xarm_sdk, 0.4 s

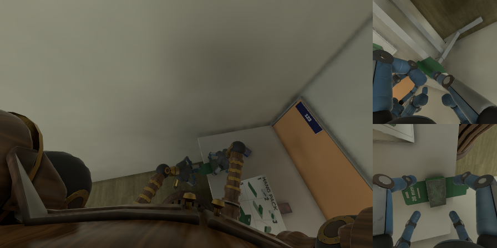R 421 -152 75, -7 17 -98, 42 90 12, 119, tips 0 -70 179, 69 0 179, 0 69 178, -69 0 179. L 352 1 52, 30 -64 -70, -31 63 -71, 14, tips 0 0 179, 34 0 132, 0 -34 132, -34 0 132. Base. Camera 99 14 1088, 51 10 -85, 20 -98 0
right.set_servo_cartesian([420.9, -152.3, 75.0, 172.8, -8.0, 155.7])
right.set_gripper_position(516)
right.move_thumb(0.0, -69.6, 179.0)
right.move_index(69.1, -0.4, 178.8)
right.move_middle(0.1, 68.6, 178.4)
right.move_ring(-68.6, 0.0, 178.6)
left.set_servo_cartesian([352.5, 0.6, 52.0, -134.7, -0.3, -154.5])
left.set_gripper_position(61)
left.move_thumb(0.0, -0.2, 178.5)
left.move_index(34.4, 0.1, 131.9)
left.move_middle(0.3, -33.8, 132.2)
left.move_ring(-34.5, -0.1, 132.0)
base.move(0.0, 0.0, 0.0)

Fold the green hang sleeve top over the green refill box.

right.set_servo_cartesian([411.1, -166.4, 81.9, 159.5, -4.9, 192.2])
right.set_gripper_position(517)
right.move_thumb(0.0, -69.4, 179.0)
right.move_index(69.2, -0.4, 178.8)
right.move_middle(0.2, 68.5, 178.8)
right.move_ring(-68.9, -0.5, 179.3)
left.set_servo_cartesian([352.6, 0.4, 51.9, -134.8, -0.3, -154.5])
left.move_index(34.1, -0.1, 132.4)
left.move_middle(0.3, -33.9, 132.1)
left.move_ring(-33.9, -0.1, 131.6)
